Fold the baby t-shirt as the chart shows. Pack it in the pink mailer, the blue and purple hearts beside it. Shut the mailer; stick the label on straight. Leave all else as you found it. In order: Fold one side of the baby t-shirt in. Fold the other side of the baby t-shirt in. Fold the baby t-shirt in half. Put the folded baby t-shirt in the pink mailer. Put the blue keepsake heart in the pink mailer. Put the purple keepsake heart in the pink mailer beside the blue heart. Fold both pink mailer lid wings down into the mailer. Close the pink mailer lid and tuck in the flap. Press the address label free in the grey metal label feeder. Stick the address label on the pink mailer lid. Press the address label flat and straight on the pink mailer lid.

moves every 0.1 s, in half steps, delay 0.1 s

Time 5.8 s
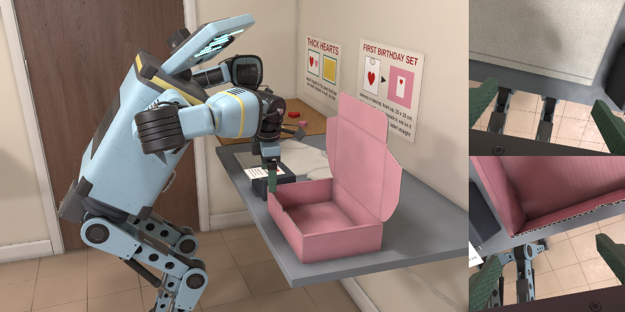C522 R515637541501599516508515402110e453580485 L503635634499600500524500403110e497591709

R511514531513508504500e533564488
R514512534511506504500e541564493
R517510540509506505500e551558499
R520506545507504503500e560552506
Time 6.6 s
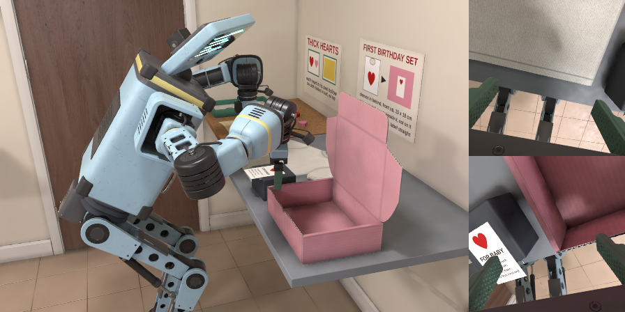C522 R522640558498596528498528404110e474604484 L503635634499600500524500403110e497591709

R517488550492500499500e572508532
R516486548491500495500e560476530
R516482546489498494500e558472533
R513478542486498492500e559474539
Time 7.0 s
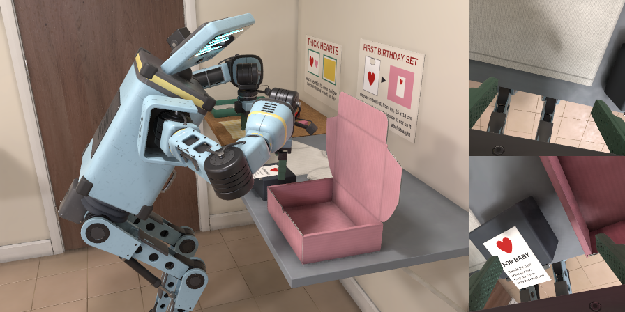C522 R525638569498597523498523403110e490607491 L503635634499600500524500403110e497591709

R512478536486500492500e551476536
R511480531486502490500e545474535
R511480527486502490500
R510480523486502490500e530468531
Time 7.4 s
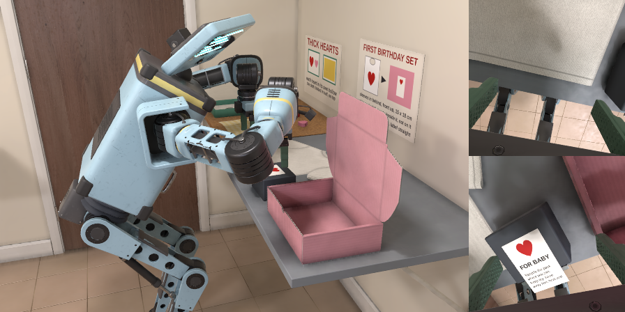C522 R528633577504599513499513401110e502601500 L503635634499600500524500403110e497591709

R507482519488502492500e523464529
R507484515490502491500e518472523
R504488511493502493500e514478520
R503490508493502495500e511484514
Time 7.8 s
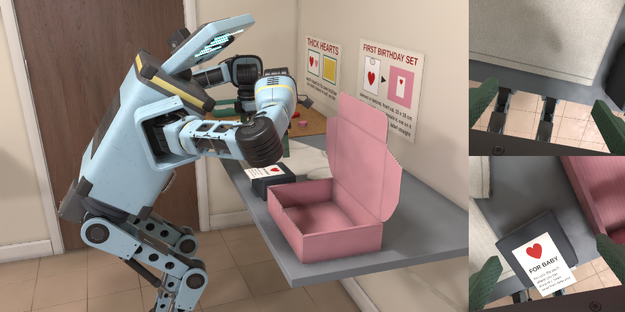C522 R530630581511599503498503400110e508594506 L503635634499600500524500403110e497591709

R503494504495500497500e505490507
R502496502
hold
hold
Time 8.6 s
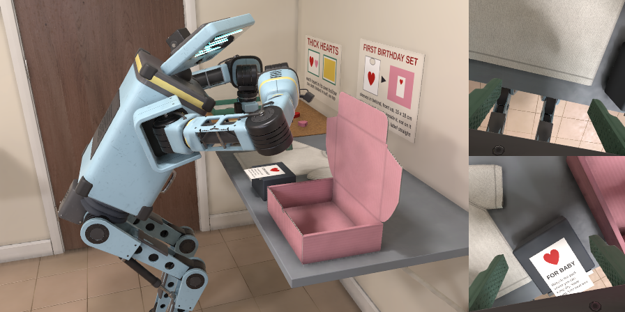C522 R535629591515599499493500400088e515590517 L503636634499600500524500403094e497592709

R550506556501514494500e528488558 L501518484
R552506546501510494489 L505518479500500500488
R553506540499508494500 L507520472
R553506536499508494489 L508522466500500498488
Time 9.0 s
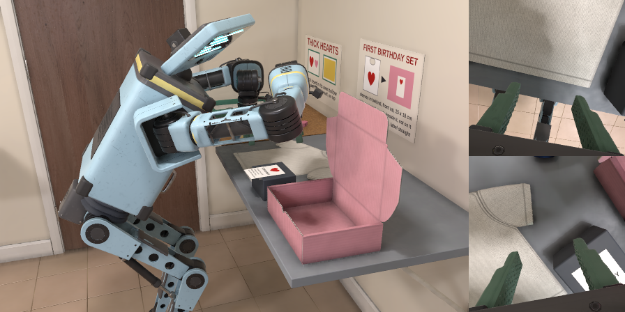C522 R546630604519598496482500402057e523588531 L504640631499600500524501403056e498594706

R552506530499510494500 L511522460
R549506526499510492489 L512522451500500500488
R548504522501508492500 L513524445
R545504517501508494500 L513524445
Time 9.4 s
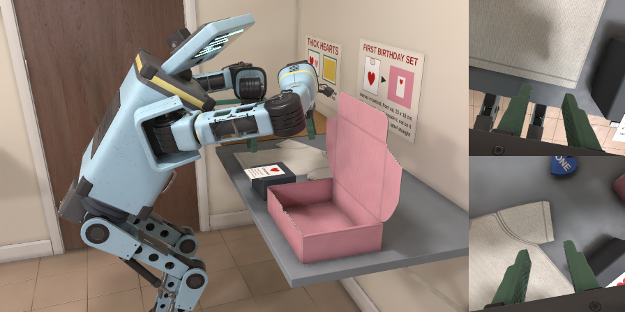C522 R558632611523597493475499403035e526589541 L506645622499600501524501403032e500597697

R528502509 L508516466
hold
L500498500498500498500
hold
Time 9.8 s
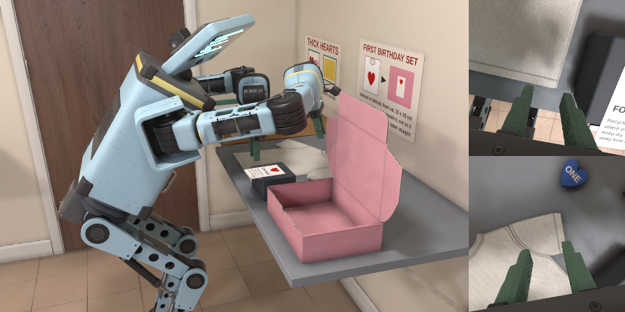C522 R564632614525597493472500404035e527589545 L508649614499600501524501403032e501599690

R500506498 L500502500
R500536500e502510498 L500518500
R500568500 L500532500
R500578500 L502538500
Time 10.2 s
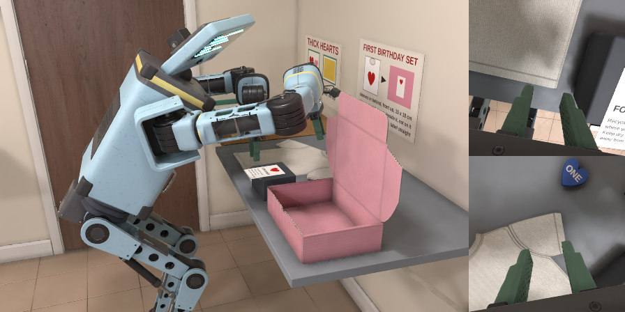C522 R564636614525597493472500404035e528590544 L508650614500600500524500403032e501600690

R502572498 L502536500e500510502
R500564498 L500532500e500506500
R500560500 L500530500e500514502
R500554500 L498528500
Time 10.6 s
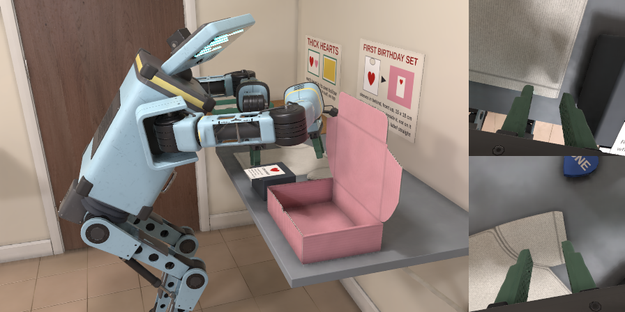C522 R564652613525597493472500404035e528598543 L508658614500600500524500403032e502603690

R500546500 L500526500
R500538500 L500522500
R500532500 L500520500
R500526500 L500518500
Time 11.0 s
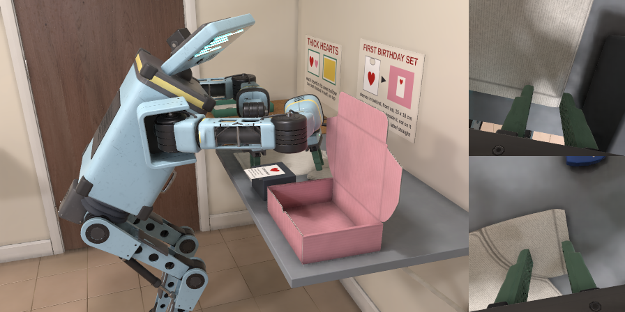C522 R564662613525597493472500404035e529603543 L508664614500600500524500403032e502606690

R500520500 L500516500
R500516500 L500514500
R500512500 L500512500
hold
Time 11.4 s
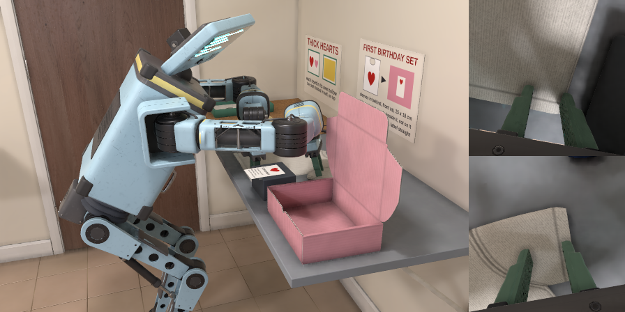C522 R564667613525597493472500404035e529606543 L508668614500600500524500403032e502608690

hold
hold
R500502500e500492502
R500504500
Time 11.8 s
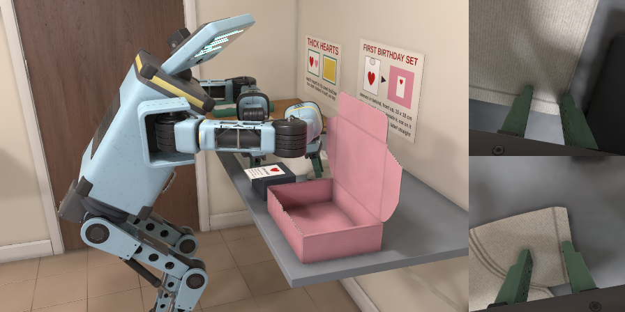C522 R564668613525597493472500404035e529606543 L508668614500600500524500403032e502608690

R502504500
R502504500
R500502500
hold
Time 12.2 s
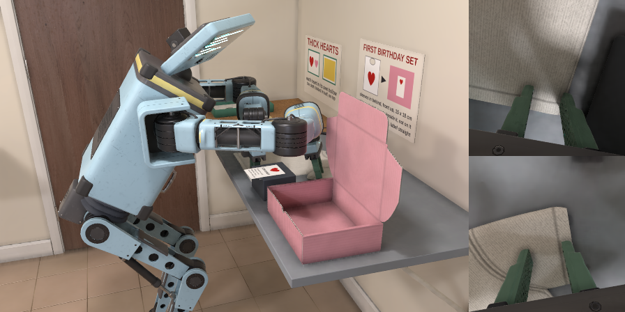C522 R564669613525597493472500404035e529606543 L508668614500600500524500403032e502608690

hold
hold
R500502500
hold
R502504500
hold
R500504500
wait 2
R500504502498500500496 L500504502500500500496
R500504502498500500490 L499504504500500500492
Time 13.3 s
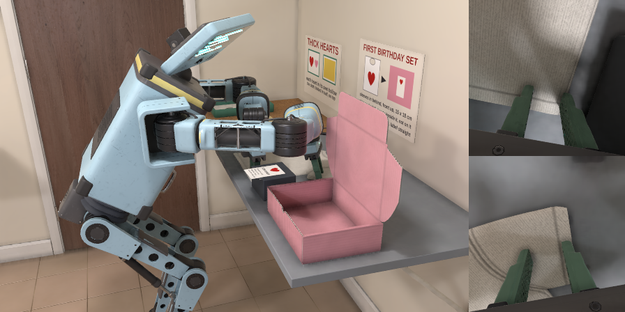C522 R564669613525597493472500404035e529606543 L508668614500600500524500403032e502608690

R503504504500500500496 L499504504
R503504504500500500497 L499504504500500500497
R503504504
R501504504500500500491 L499504504500500500497
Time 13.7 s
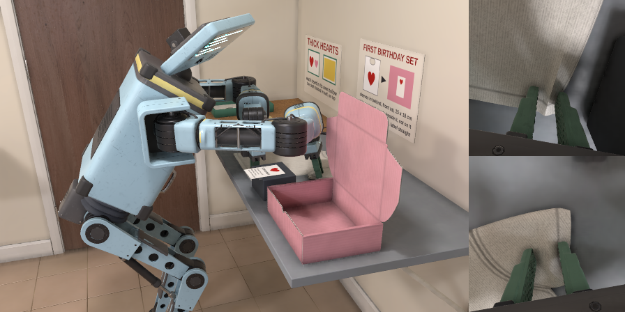C522 R564669614525597493472500404027e529606544 L508668615500600500524500403021e502608691

R501504504 L499504504
R501504506500500500497 L499504504500500500497
R501504506 L499504506
R501504504500500500497 L499504506500500500497
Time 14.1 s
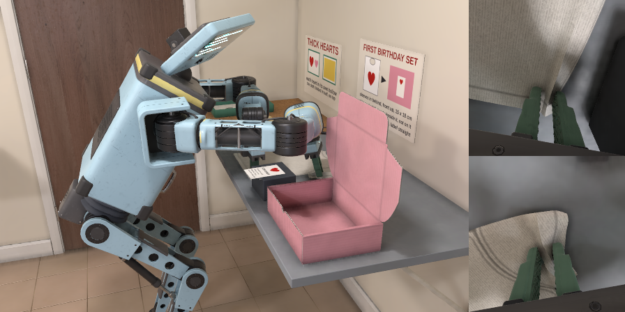C522 R564669615525597493472500404015e529606545 L508668615500600500524500403015e502608691

R503504504
R503504506500500500494 L501504504500500500494
R503504506500500500494 L499504506500500500494
R501504506 L499504508
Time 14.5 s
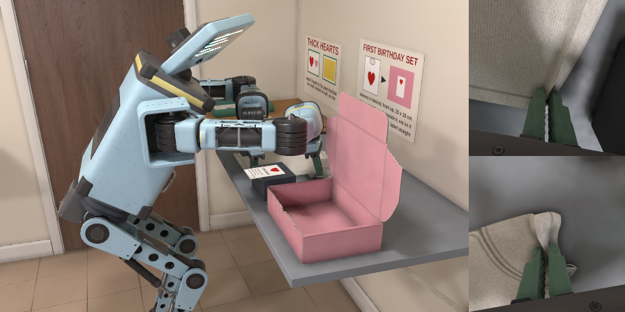C522 R564669616525596493472500404005e530606546 L507668616500600500524500403004e501608692

hold
hold
R502504502
hold
hold
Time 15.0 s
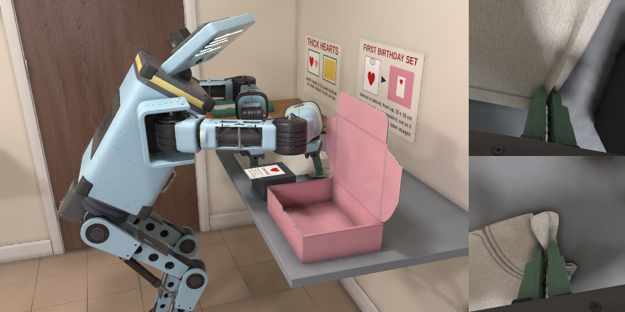C522 R565669617525596493472500404005e530606547 L507668617501600500524500403004e501608693

hold
R499488504496496501500 L498496502494500499500
R499472508492490499500 L496488503487500498500
R498464514491488497500 L497484505485500496500
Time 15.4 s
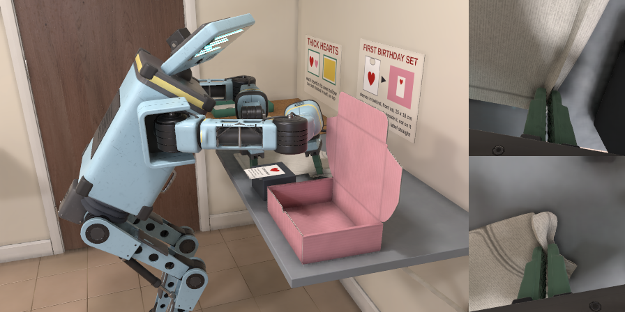C522 R565667617525596491474498403004e530606548 L507667617501600497524496403004e501609694

R497466517492488499500 L495482505485500496500
R495470521492488499500 L495484507486500498500
R496472523490488500500 L497486509485500496500
R495476527488484500500 L496486511483500495500
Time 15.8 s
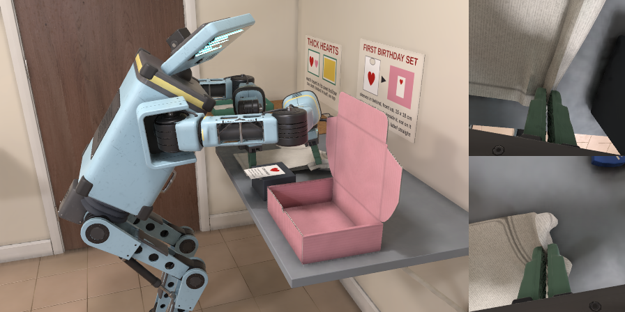C522 R564660621528595487483492402004e531602552 L506663619504599485524485404004e500609702

R495478531486480500500 L496488511481502495500
R494478536484480501500e500478549 L496488513479502495500
R491480542484480501500e498476557 L495488517479500495500e481510556
R490482548484480499500 L494490521479500495500
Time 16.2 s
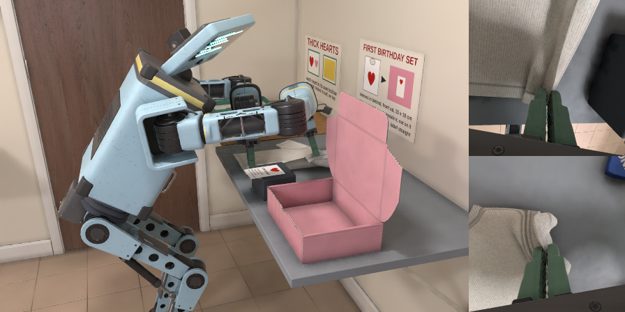C522 R563655629530594481498481402004e531598562 L505661621507595471522470407004e498612712

R490484548486480498500 L493490519481500497500
R495494529492488499500 L494494513487500498500
R500498510498496500500
hold
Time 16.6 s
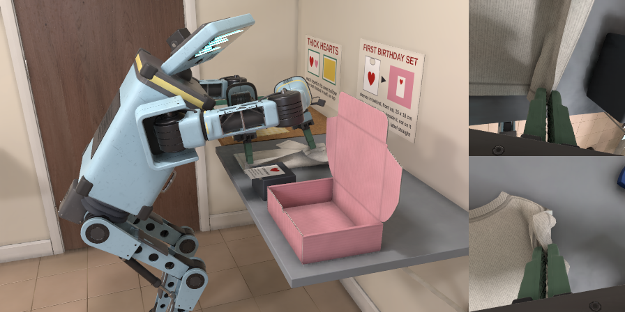C522 R561652637533592477508473404004e530595573 L504659625510591460521459411004e493614722

hold
hold
hold
R497504517494492501500 L499504504494500499500
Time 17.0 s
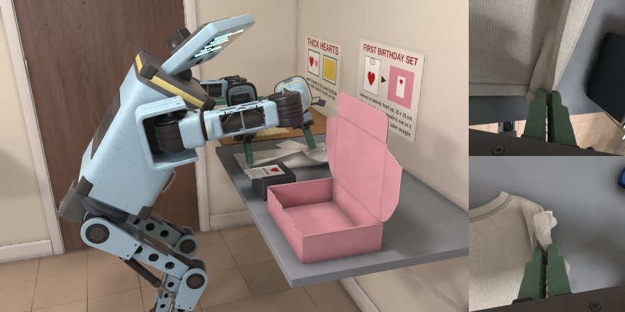C522 R561652637532592477509473404004e530595573 L504659625510591460521459411004e493614723

R492510534489486504500 L498506511485500496500
R489512540487484504500 L498504514481500497500
R490512536486484502500 L498504513481500497500
R493512532486482502500 L497506509481500495500
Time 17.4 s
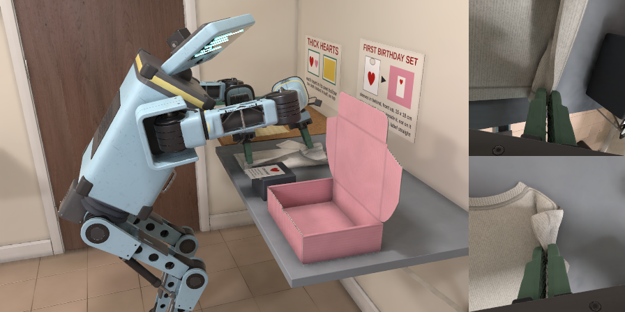C522 R559655644533590473519465408004e529596581 L504660627512586451521450416004e489618728

R493514530486482502500 L495506509483500495500
R493516528488486502500 L498506511483500495500
R494518525489490504500 L500506510483500497500
R494518523487490504500 L500506510483500497500
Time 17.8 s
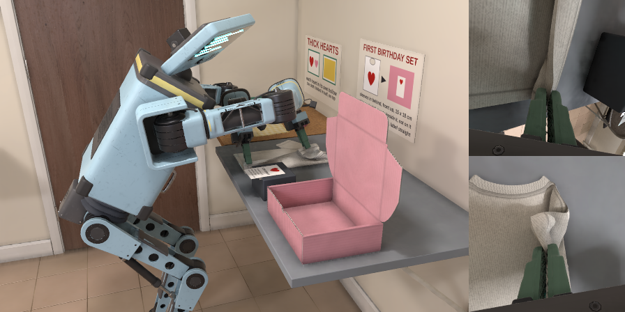C522 R558658650535588468530457415004e527598591 L503661629515579440519438424004e483624736

R494518521486488502500 L500506510483500497500
R495520519488488502500e484504539 L499508508483500497500
R496520515488490502500e485508533 L499506508485500496500
R497512509e491506520 L499504504491500497500
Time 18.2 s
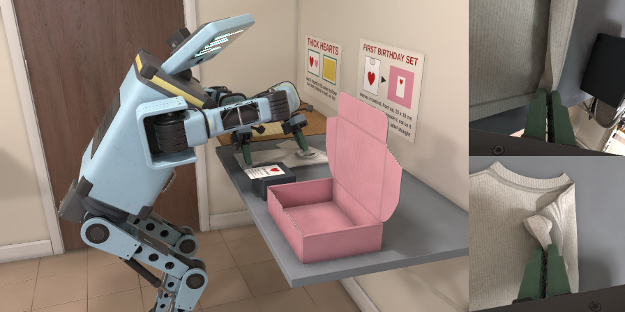C522 R557662654536585462538450423004e523600600 L503663631517570431517429432004e475630742

Re499504504
Le501494504
L500500500
hold
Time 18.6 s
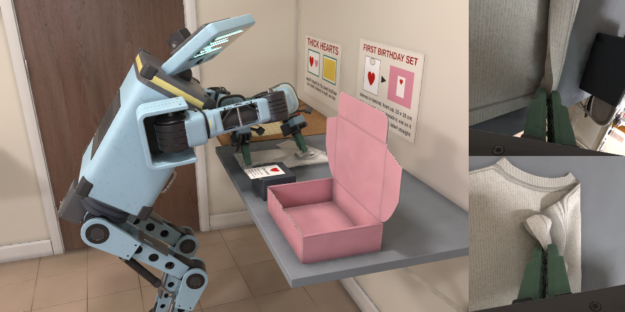C522 R556663655536585461539448424004e522601602 L503663631517568429516427434004e473631744

hold
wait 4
R500500502500500500508 L500498500500500500507
R500500502500500500520 L500498500500500500518
R498498502 L498496502
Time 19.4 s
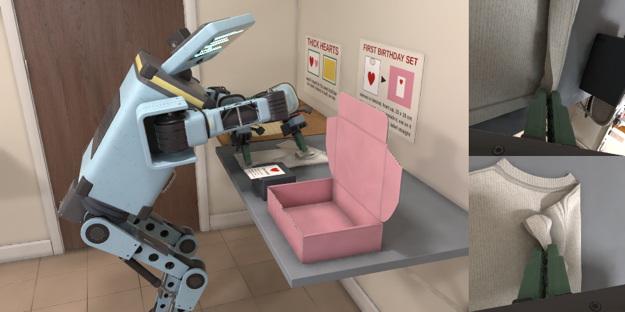C522 R556663655536585461539448424007e522601602 L503663632517568429516427434008e473630744

R499496504500500500504 L499496504
R498496511502500502500 L499496508502500500500
R496496515504500501500 L498496513506500501500
R493494519504500501500 L495494519509500503500
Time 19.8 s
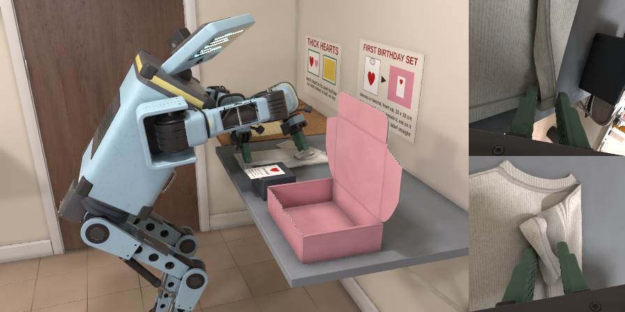C522 R556662656536585462540449424025e522601603 L503662633517569430516427433022e473630745

R492492524506500501500 L494494525507500503504
R492490522506500501500 L493492528506500501500
R494488515507500503504 L493490530511500502504
R493482507513502506500 L494486534519500505500
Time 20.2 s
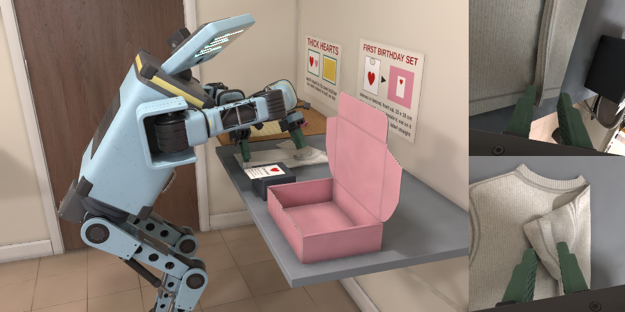C522 R554661661535587465540453421025e520601605 L501661638516573433517431429026e471626748

R492478501519506507500 L494482538528500507503
R491470497520508509500 L495474539532500507500
R489464496520508511500 L495466543534500508500
R486458490522508510500 L494460548534500508500e517432491
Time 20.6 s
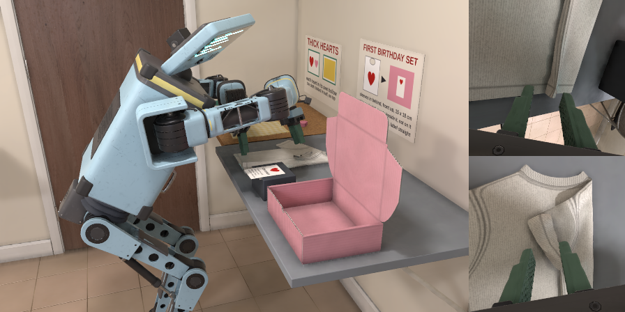C522 R553656662529592475539465415029e523598600 L500656646513584448520446418032e473617748

R487456486520508509503 L496458545530500509500e511436494
R492472489511504506500 L497474529519500505500
L498492511507500503503
L500500502
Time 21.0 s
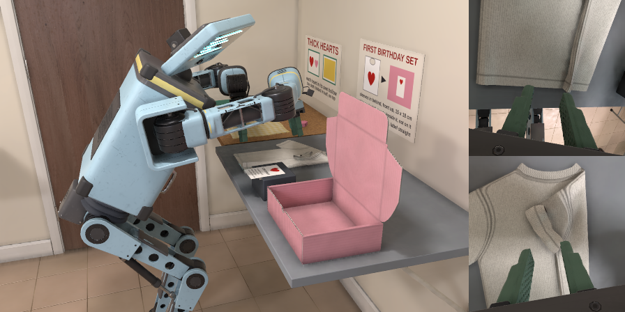C522 R550647659522597486536479409032e526595591 L499649655509594466522465409032e475605747

L502502500500500500500
R500500500
hold
hold
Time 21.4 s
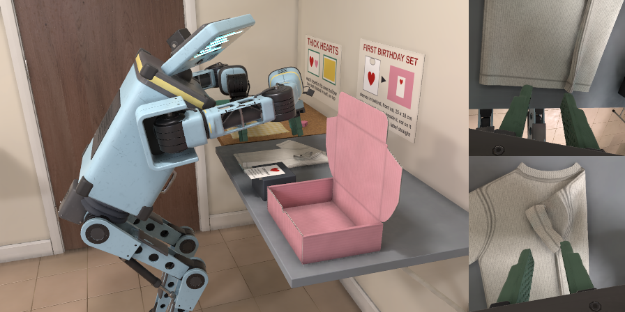C522 R550647660522597486537479409032e526595591 L499649655508594467522466409035e476605747

R485496474507504505500e512494461 L494494546513494502500
R469492450514508510500e521496421 L489486589527490504497
R460488444516510511500e520500415 L494484598531488503500
R453492453515508514497 L500488593533486503500
